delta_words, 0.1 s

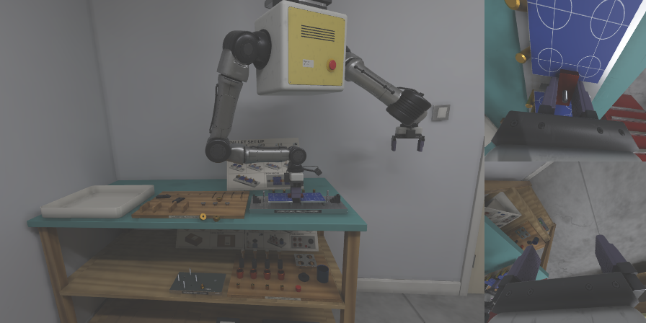R 781 190 1085, -1 100 0, 93 1 -37, 94. L 218 347 949, 0 100 0, -10 0 -99, 26. Base. Camera 1228, -1 20 98, 100 4 0

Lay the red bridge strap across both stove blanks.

R right 0 tipaway 0 L tipaway 0 open 15 B500500500
